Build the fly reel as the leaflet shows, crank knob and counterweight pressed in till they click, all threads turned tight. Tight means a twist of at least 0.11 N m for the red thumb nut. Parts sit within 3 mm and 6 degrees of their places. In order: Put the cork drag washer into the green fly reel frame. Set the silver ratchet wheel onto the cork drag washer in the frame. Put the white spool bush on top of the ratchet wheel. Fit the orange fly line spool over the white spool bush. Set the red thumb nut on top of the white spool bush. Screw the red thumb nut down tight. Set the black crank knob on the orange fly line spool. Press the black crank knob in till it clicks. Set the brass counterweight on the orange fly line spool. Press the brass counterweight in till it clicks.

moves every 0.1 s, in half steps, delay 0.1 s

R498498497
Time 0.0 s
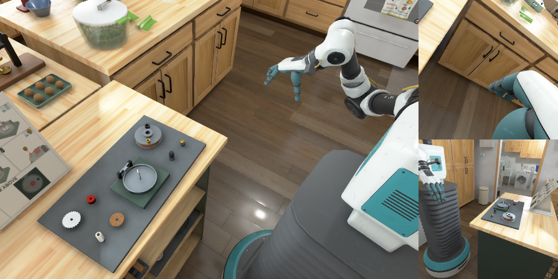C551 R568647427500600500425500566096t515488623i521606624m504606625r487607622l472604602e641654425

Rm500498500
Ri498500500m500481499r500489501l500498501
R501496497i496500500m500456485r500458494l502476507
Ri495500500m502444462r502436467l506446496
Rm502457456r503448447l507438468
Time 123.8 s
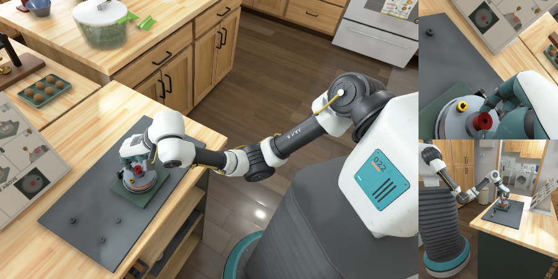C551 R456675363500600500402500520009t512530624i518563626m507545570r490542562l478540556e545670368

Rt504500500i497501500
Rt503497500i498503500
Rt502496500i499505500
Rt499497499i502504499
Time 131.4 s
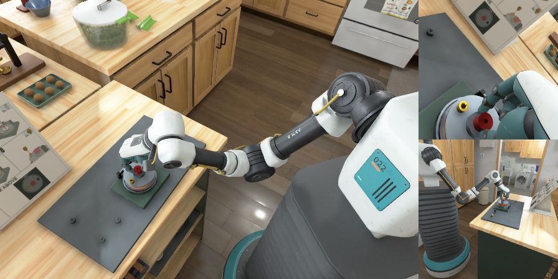C551 R456675363500600500402500520007t509531624i522562626m507545570r490542562l478540556e545671368

Rt511512496i496489496
Ri498488496
Rt504499500i498502500
Rt502496500i499504500
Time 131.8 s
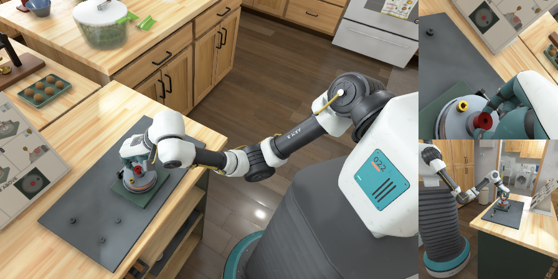C551 R456675363500600500402500520010t516530624i515563626m507545570r490542562l478540556e545671368

Ri499505500
Rt495497500i503503500
R502498499t489501500i510500500
Rt484505500i514495500
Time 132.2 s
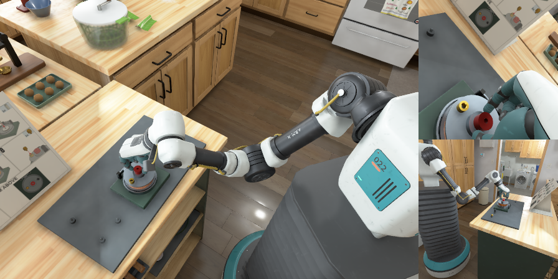C551 R456675362500600500402500520015t512526625i519568626m507545570r490542562l478540556e545671368

Rt486507500i513493500
Rt494509499i505492499
Rt504511499i498489498
Rt510513498i494487496
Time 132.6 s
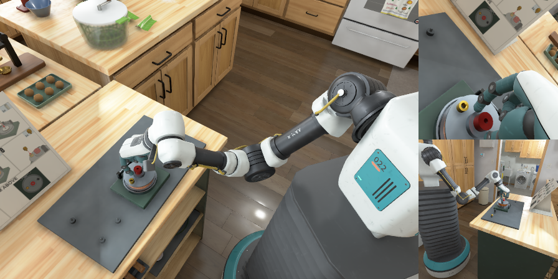C551 R456675363500600500402500520001t501535624i530559625m507545570r490542562l478540556e545671368

Rt511508499i494490497
hold
Rt510506499i494492497
Rt511507498i494492496
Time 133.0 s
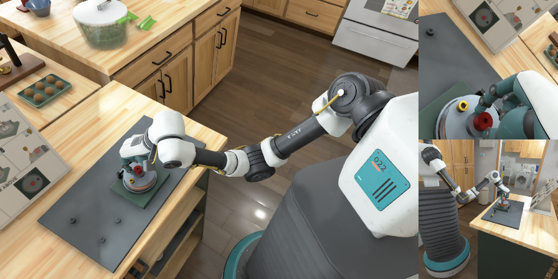C551 R456675363500600500402500520002t504535624i527559625m507545570r490542562l478540556e545671368

Rt512508497i494491496
Rt512509497i494491496
Rt512511496i494490496
Rt511512496i495489496
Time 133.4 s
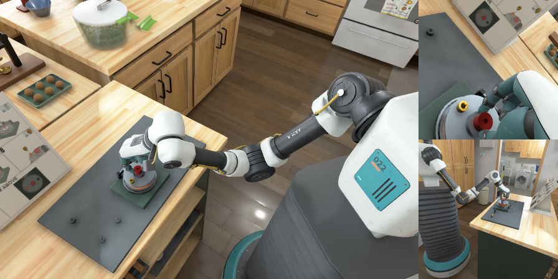C551 R456675363500600500402500520008t510531624i520562626m507545570r490542562l478540556e545671368

hold
Rt504500500i497501500
Rt502497499i498503500
Rt502496499i498505500
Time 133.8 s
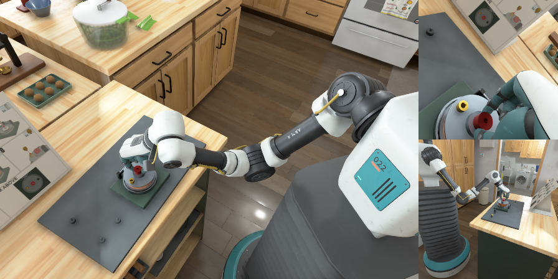C551 R456675363500600500402500520011t515529624i515565626m507545570r490542562l478540556e545671368

Rt499497500i502504500
Rt492499500i507501500
Rt486503500i513497500
Rt485507500i514493500
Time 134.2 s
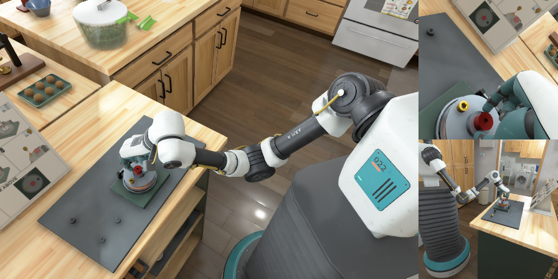C551 R456675363500600500402500520014t509526624i522567626m507545570r490542562l478540556e545671368

Rt491508500i509492500
Rt500510500i501491499
Rt507512499i494488497
Rt510512498i493487496
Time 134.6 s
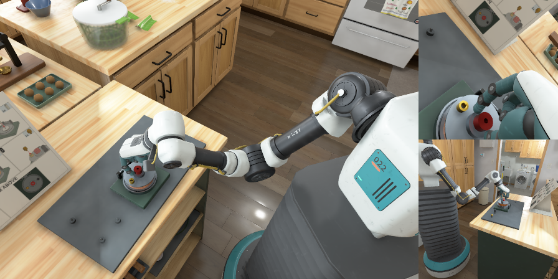C551 R456675363500600500402500520000t502536624i529558625m507545570r490542562l478540556e545671368

Rt511507499i495491497
Ri495492497
Rt511507498i494492496
Rt511508498i494492496
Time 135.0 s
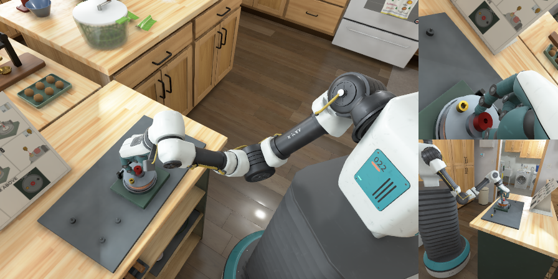C551 R456675363500600500402500520003t505534624i526559626m507545570r490542562l478540556e545671368

Rt512509497i494491496
Rt512510496i494490496
Rt511511496i494489496
Rt510512496
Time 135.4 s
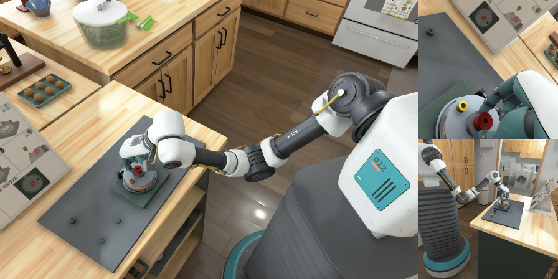C551 R456675363500600500402500520008t512530624i519563626m507545570r490542562l478540556e545671368

hold
Rt503499500i499502500
Rt502496500i499505500
Rt500496500
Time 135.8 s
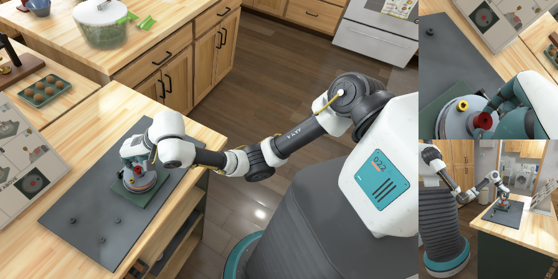C551 R456675363500600500402500520012t516528624i515565626m507545570r490542562l478540556e545671368

Rt494497500i504503500
Rt488501500i511499500
Rt485506500i515495500
Rt488508500i512492500
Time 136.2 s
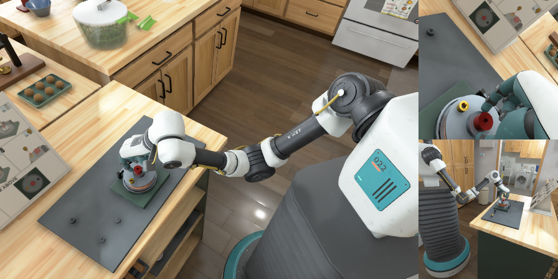C551 R456675363500600500402500520013t506527625i525566626m507545570r490542562l478540556e545671368

Rt496509499i504491499
Rt505511499i497489498
Rt510513498i493487496
Rt511508499i494491497
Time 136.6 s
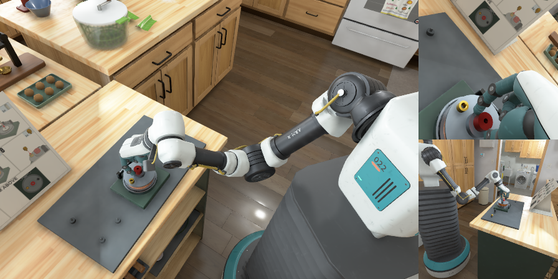C551 R456675363500600500402500520000t502536624i529557625m507545570r490542562l478540556e545671368

Rt510507499
Rt511507499i494492497
Rt511508498i494492497
Rt511508497i493492496
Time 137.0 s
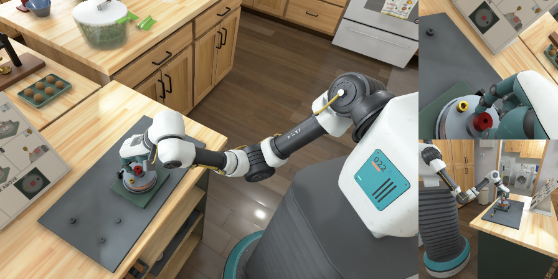C551 R456675363500600500402500520004t505534625i526559626m507545570r490542562l478540556e545671368

Rt512510496i494491496
Rt511511496i494490496
Rt511512496i496489496
hold
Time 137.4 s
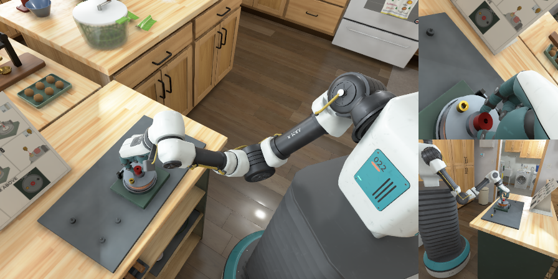C551 R455675363500600500402500520008t511530624i518563626m507545570r490542562l478540556e545671368

Rt505499500i497501500
Rt505497500i498504500
Rt504496500i498505500
Rt498497500i502503500
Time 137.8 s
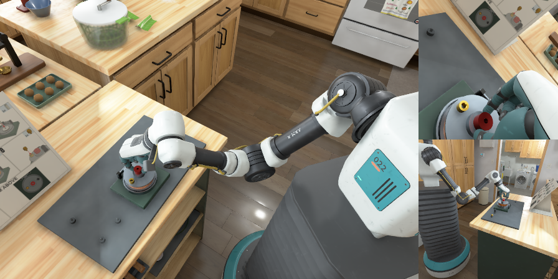C551 R456675363500600500402500520013t516527624i515566626m507545570r490542562l478540556e545671368

Rt491499500i509500500
Rt485504500i514496500
Rt486507500i514493500
Rt492509499i507492499
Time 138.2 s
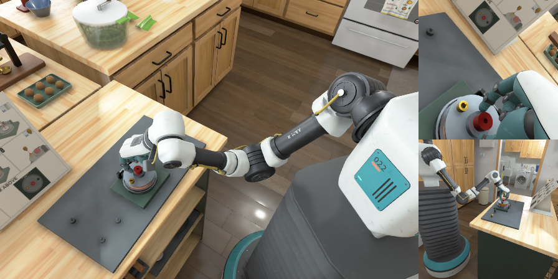C551 R456675363500600500402500520011t503529625i528564626m507545570r490542562l478540556e545671368

Rt502511499i499490498
Rt508512499i493488497
Rt510512499i493488497
Rt510507499i494491497
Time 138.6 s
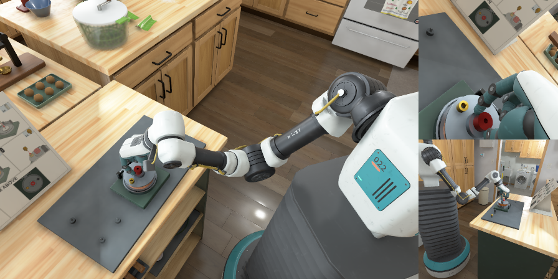C551 R456675363500600500402500520000t502536624i528558625m507545570r490542562l478540556e545671368

Rt511507499i495492497
Rt512507498i495492496
Rt512508497i494492496
Rt513508497i494491496
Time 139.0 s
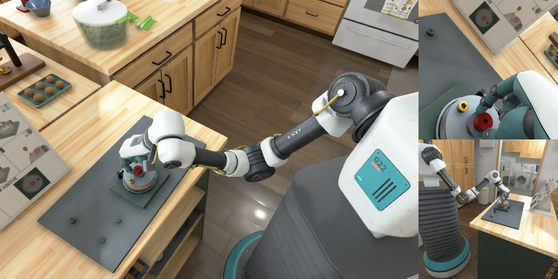C551 R456675363500600500402500520003t504535624i525560625m507545570r490542562l478540556e545671368

Rt514509497i494491496
Rt514510497i494490496
Rt514511497
hold
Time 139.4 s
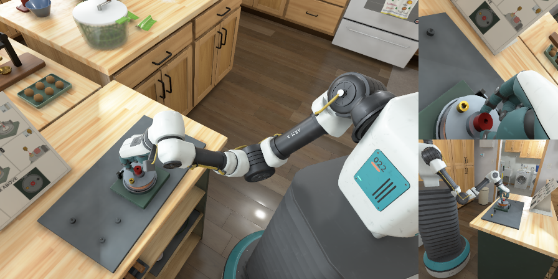C551 R456675363500600500402500520007t509532624i516563625m507545570r490542562l478540556e545671368

Rt508507498i500492498
Rt507498500i500501500
Rt506493500i499506500
hold
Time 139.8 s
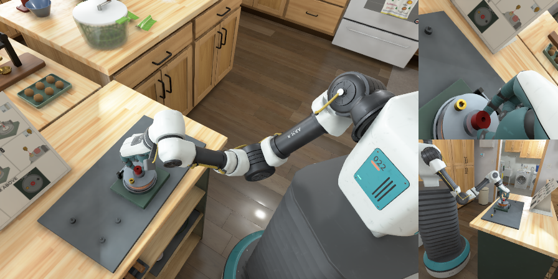C551 R456675363500600500402500520011t514529624i515565625m507545570r490542562l478540556e545671368

Rt502496500
Rt499498500i500501500
Ri501500500
Rt500501500i500501500
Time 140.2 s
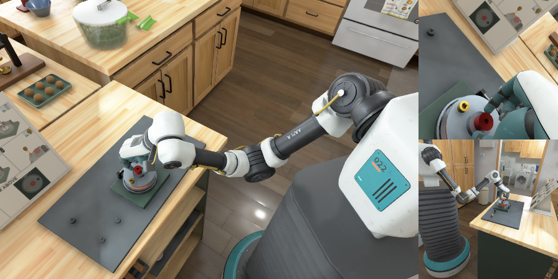C551 R456675363500600500402500520016t516525624i515568625m507545570r490542562l478540556e545671368

Rt500500501i500501500m500500502r500500502l500500501
Rt499500501r500498504l500500502
hold
Rt499505500i500496500m499499503r500499502l501499503
Rt500506500
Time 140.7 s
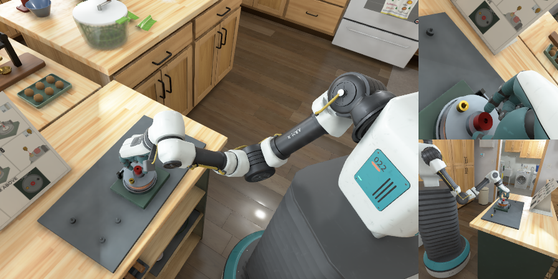C551 R456675363500600500402500520017t515525625i515569625m507545572r490540566l478540558e545671368

Rt500506500i500495500
Rt500500499i500495500m500500501
Rt500500499i500495500
Rt501509498i501493498
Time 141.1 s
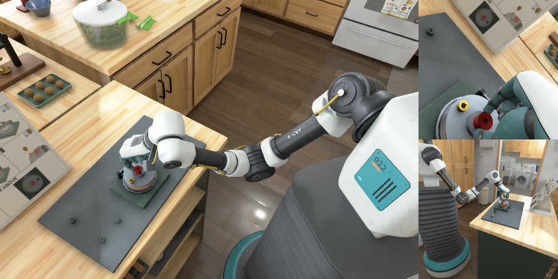C551 R456675363500600500402500520011t515528624i515564626m506544574r490540566l479539559e545671368

Rt503525492i504479492m500500497r500501498l500500498
Rt505539483i507467483r500500497
Rt505541479i507464480m500500497l501500497
Ri507463480m500500497r500500497
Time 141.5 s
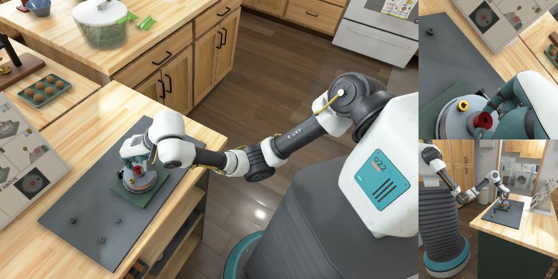C551 R456675363500600500402500520007t515531624i515563625m506544571r491540563l479539557e545671368

Rm500500497r500500497l501500498
Rt506540480m500500497l500500498
Rm500500497r500500497l500500498
R502496499501502502500
